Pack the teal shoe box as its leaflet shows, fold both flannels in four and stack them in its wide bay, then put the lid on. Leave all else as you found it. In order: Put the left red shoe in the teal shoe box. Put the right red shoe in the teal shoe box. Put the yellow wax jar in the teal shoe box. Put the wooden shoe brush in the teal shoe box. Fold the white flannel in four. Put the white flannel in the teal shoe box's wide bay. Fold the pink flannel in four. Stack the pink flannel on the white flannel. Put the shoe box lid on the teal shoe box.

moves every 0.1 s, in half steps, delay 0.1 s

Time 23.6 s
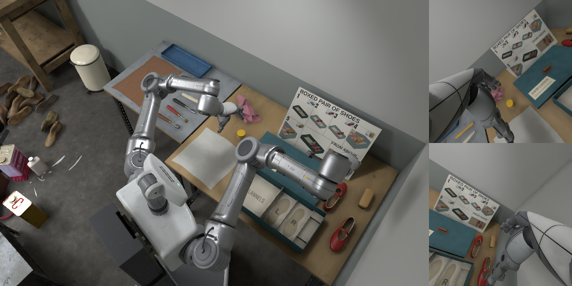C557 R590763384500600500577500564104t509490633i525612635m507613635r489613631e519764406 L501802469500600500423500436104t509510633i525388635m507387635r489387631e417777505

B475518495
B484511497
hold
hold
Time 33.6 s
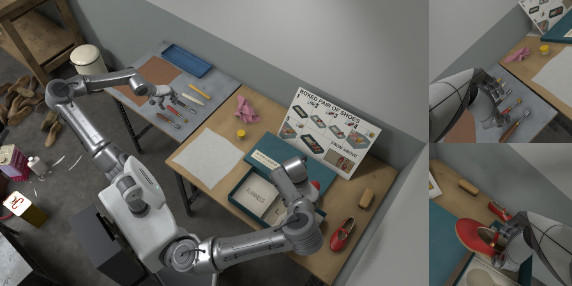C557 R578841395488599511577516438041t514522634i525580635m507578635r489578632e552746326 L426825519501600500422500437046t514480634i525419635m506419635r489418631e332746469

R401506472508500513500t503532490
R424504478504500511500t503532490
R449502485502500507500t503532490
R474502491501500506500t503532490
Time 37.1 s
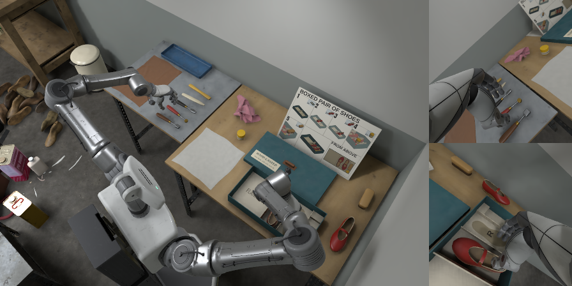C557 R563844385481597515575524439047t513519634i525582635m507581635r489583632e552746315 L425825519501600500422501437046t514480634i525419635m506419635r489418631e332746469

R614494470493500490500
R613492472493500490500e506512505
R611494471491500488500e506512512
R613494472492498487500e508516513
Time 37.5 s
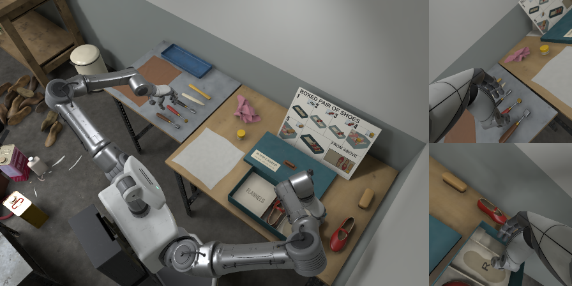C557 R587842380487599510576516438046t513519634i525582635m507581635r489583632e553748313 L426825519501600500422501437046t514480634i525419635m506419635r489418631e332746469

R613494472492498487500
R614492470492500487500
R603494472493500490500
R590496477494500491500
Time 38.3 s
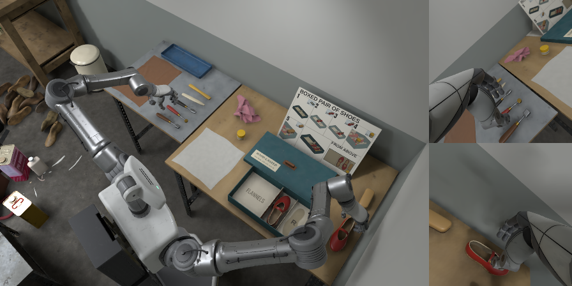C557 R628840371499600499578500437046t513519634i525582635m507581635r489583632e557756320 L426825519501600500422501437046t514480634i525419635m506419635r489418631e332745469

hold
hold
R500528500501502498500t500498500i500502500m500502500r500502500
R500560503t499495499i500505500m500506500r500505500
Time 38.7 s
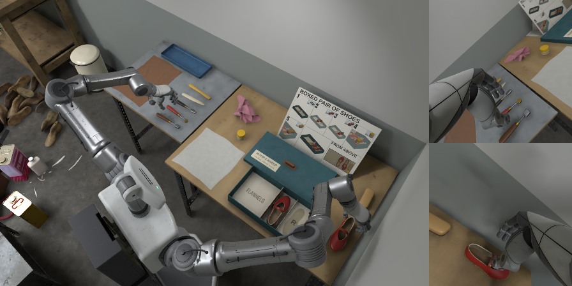C557 R628840371500600500578500437046t513519634i525582635m507581635r489583632e557756320 L426825519501600500422501437046t514480634i525419635m506419635r489418631e332745469

R500576503500502500500i500505500r500505500
R500576503501502498500t499496500i500504500e511542526
R498566499501502498500e508536523
R497554498e508536516
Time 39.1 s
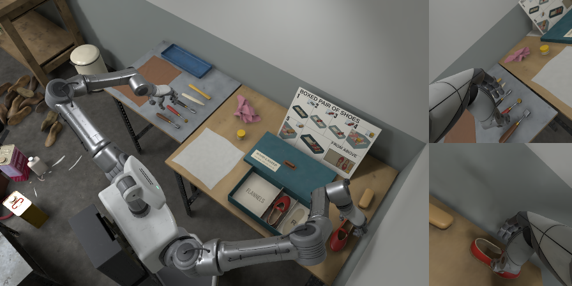C557 R629857372500600500577500436057t513514634i525587635m507587635r489588632e559765325 L426825519501600500422500437046t514480634i525419635m506419635r489418631e332746469

R498544496e509542504
R500534497e508540499
R500520497e506528499
hold
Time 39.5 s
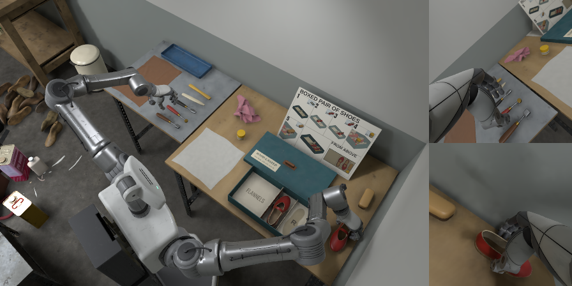C557 R628866372500600500577500436058t512513634i525588635m507587635r489588632e561772325 L426825519501600500422500437046t514480634i525419635m506419635r489418631e332746469

hold
hold
Rt501505500i500496500m500497500r500496500
Rt501508500i500493500m500493500r500493500
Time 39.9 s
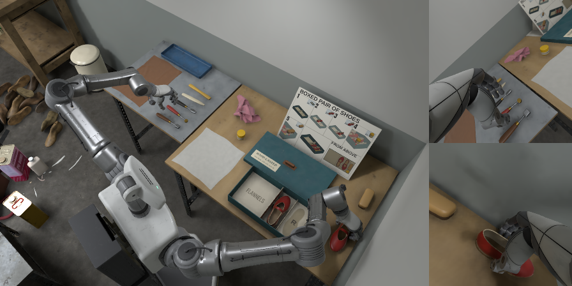C557 R628866372501600500577500436058t512514634i525588635m507587635r489588632e561772324 L426825519501600500422501437046t514480634i525419635m506419635r489418631e332746469

Rt502511500i500490500m500490500r500490500
Rt502511500i500489500m500489500r500489500
Rt500498500i500489500m500489500r500500499
Rt500506499i500498500m500500499r500498499
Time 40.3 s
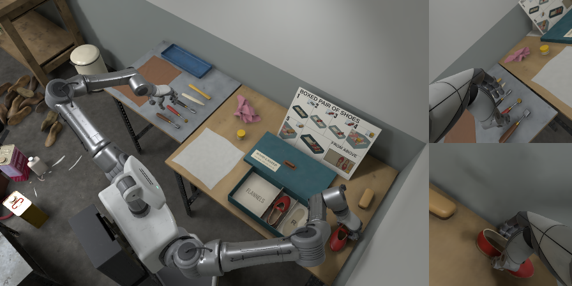C557 R629866372501600500577500436043t513519635i525578636m507578636r488581632e561772324 L426825519501600500422500437046t514480634i525419635m506419635r489418631e332746469

Rt502521495i499495498m500500498r500497499
Rt504535491i498491497m500498498
R500482497t503534491i498486496m499494498r500495499
R500454497t503532491i499482496m499491498
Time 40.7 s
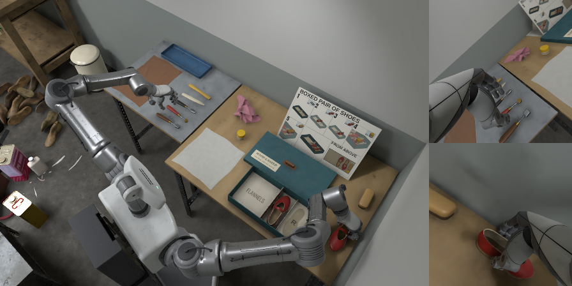C557 R628866372500600500577500436041t514521634i525579635m507579635r488582632e561772324 L426825519501600500422500437046t514480634i525419635m506419635r489418631e332746469

R496422499t503531491m500490497
R492394501t503531491e488446486
R468398509t503532491m500491498e484440485
R433420520t503532491e484444488
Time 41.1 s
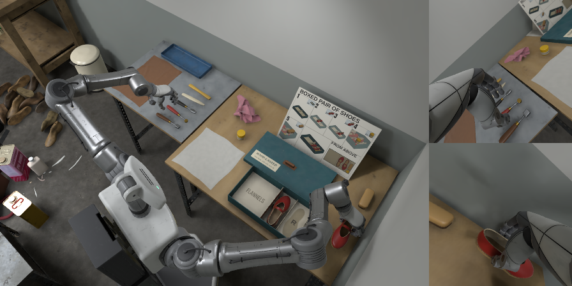C557 R627848372501600500577499436041t514521634i525578635m507578635r488582631e558761320 L426825519501600500422500437046t514480634i525419635m506419635r489418631e332746469

R404456528t503532491e486458492
R391488533t503532491e490472503
R387508535499498502500t503532491e493482512
R384512536t503532491e496488522
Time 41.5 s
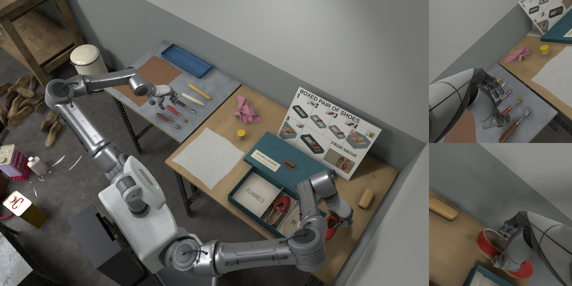C557 R607841378502600500577499436041t514521634i525578635m507578635r488582631e556753318 L426825519501600500422500437046t514480634i525419635m506419635r489418631e332746469

R388512534t503532491e497490528
R397510531t503532491e496490532
R415510524t503532491
R438506516t503532491
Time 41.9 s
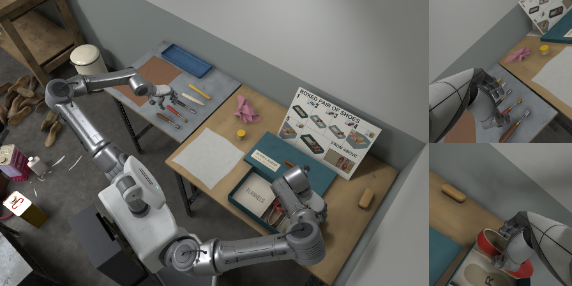C557 R586843384502600500577499437041t514521634i525578635m507578635r488582631e555751322 L426825519501600500422500437046t514480634i525419635m506419635r489418631e332746469

R463504510t503532491
R485502504t503532491
R496500499t503532491
Rt503532491
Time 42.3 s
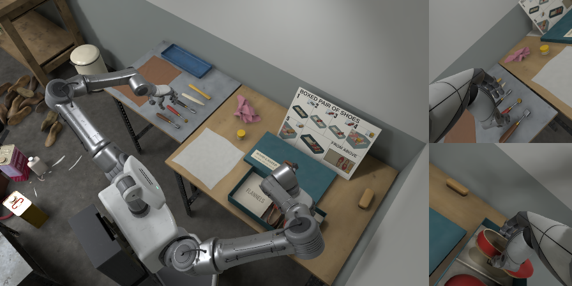C557 R577845387501600500577499437041t514521634i525578635m507578635r488582631e554751325 L426825519501600500422500437046t514480634i525419635m506419635r489418631e332746469

Rt503532491
R498512499499498502500t503532491
R497536498499494502500t503532491
R497554498t503532491
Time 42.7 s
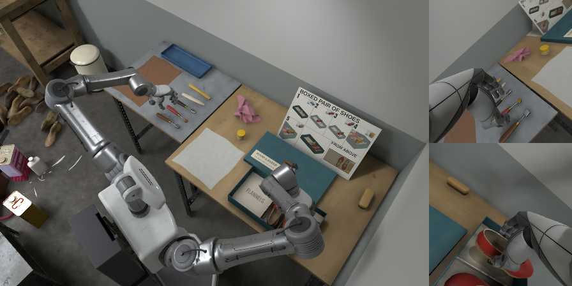C557 R577848387500600499578499438041t514521634i525578635m507578635r488582631e555753326 L426825519501600500422501437046t514480634i525419635m506419635r489418631e332746469

R500560497t503532491
R500556497t503532491e510532517
R497546498t503532491e507524518
R498534499t503532491
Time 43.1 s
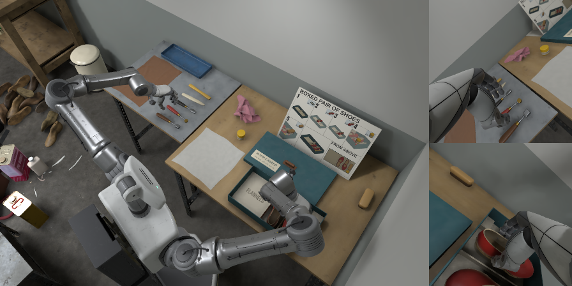C557 R577860387500600499579500439041t514521634i525578635m507578635r488582631e557760330 L426825519501600500422500437046t514480634i525419635m506419635r489418631e332746469

R500526497t503532491
R500520497t503532491
R500508497503498500500t503532491
Rt502532491
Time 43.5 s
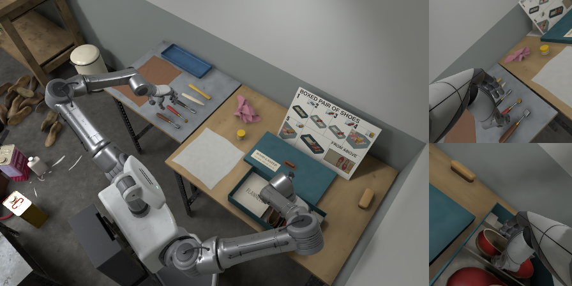C557 R577865387500600500579500439041t514521634i525578636m507578635r488582631e558762330 L426825519501600500422500437046t514480634i525419635m506419635r489418631e332745469

R497500498500500500500t502531491
Rt502531491
Rt502531491m499491497
Rt501522495i499488497m499494498r500496499
Rt500507499i500496499m500498499r500499500
Rt500499500i500501500m501500500r500501500
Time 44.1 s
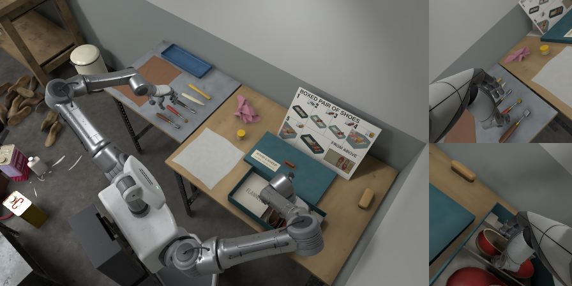C557 R577865387500600500579500439042t514521634i525579635m507579635r488583632e558762330 L426825519501600500422500437046t514480634i525419635m506419635r489418631e332746469

Rm501500500
Rt500499500m500501500r500501500
Rt500499500i500501500
R498494499t499497500i500502500m499502500r500502500
R500472497t499496500r500502500
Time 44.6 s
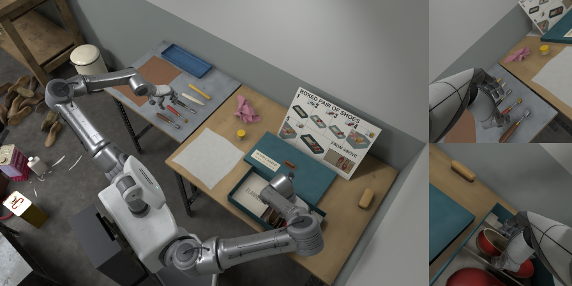C557 R577865387500600500579500439044t514521634i525581636m507581635r488584632e558762330 L426825519501600500422500437046t514480634i525419635m506419635r489418631e332746469

R500448497t499496500
R500430497t500499500r500499500
R500426497t500501500i500499500e485456486
R498436499t500502500r500497500e486460492
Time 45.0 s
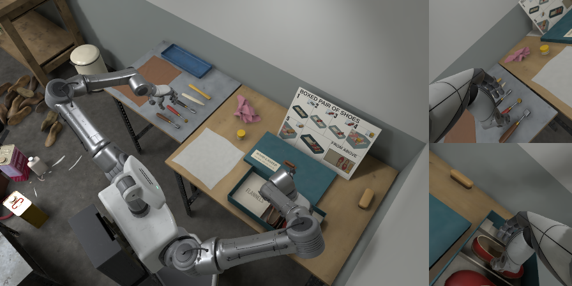C557 R577853387501600500579500439049t513517634i525582636m506582636r488585632e557757327 L426825519501600500422500437046t514480634i525419635m506419635r489418631e332746469

R500452497t500502500
R501474498t500502500
hold
hold
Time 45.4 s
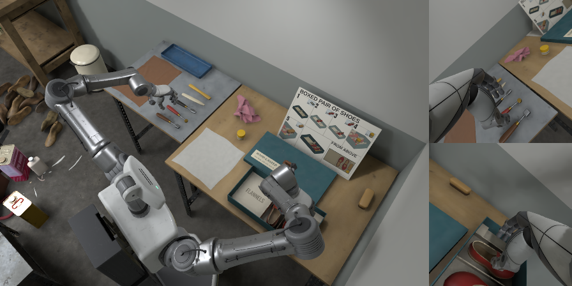C557 R577845387500600500579500439046t513519634i525582636m506582636r488583632e554751325 L426825519501600500422500437046t514480634i525419635m506419635r489418631e332746469

hold
hold
Rt499496501i498505501m500494497r500497499
Rt498487502i496516502m499480485r500482492
Rt496477501i495521501m499468465r500467474
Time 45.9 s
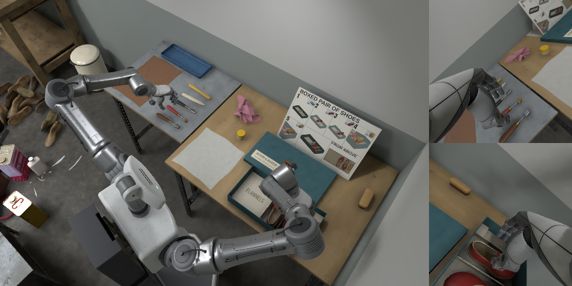C557 R577845387500600500579500439050t513515635i523588637m506574631r488577629e554751325 L426825519501600500422500437046t514480634i525419635m506419635r489418631e332746469

Rt496477498i494520498m500473457r500466454
Rt498483497i495515496m501487467r499480452
Ri498509497m501497484
Ri498505499m501498493r502499490
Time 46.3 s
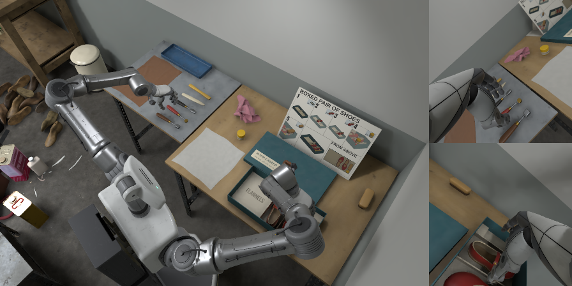C557 R577845387500600500579500439070t509492633i517609635m506547588r488543579e554751325 L426825519501600500422500437046t514480634i525419635m506419635r489418631e332746469

Rm500500494r501500495
hold
hold
hold
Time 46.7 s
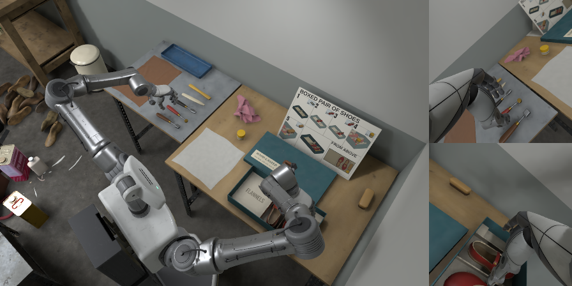C557 R577845387500600500579500439074t509490633i516612634m506547581r489543571e554751325 L426825519501600500422500437046t514480634i525419635m506419635r489418631e332746469

Re508520493
Re517546480
Re522560474
Re521564476
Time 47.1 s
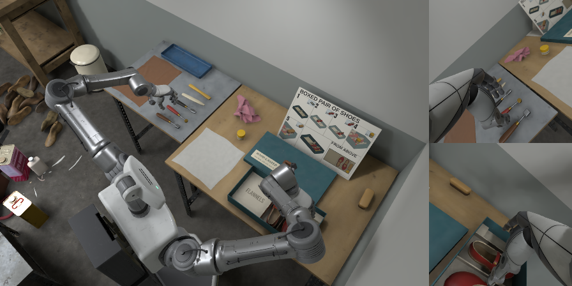C557 R577845387500600500579500439074t509490633i516612634m506547580r489543571e556755323 L426825520501600500422501437046t514480634i525419635m506419635r489418631e332746469

Re517564480
R494500508498496499500t501506501i500493501e514556495
R478498536496484499500t501509501i500490501
R460496567491472498500t502511501i500488501
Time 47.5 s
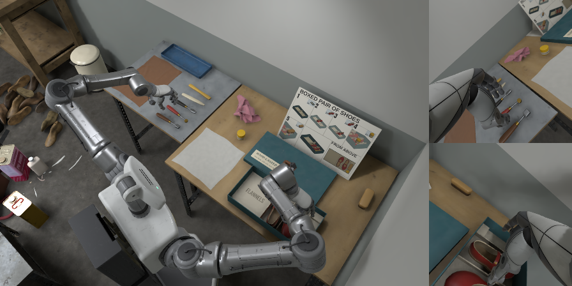C557 R576845389501600499581499441068t509493633i516608635m506547580r489543571e560767319 L426825519501600500422501437046t514480634i525419635m506419635r489418631e332746469

R445496594488460496500t502511500i500490500
R436496609488454496500t502511500i500489500
R432494614487452498500t502510500i500490500e479498612
R434494613487452498500t500506500m500500499e471494613
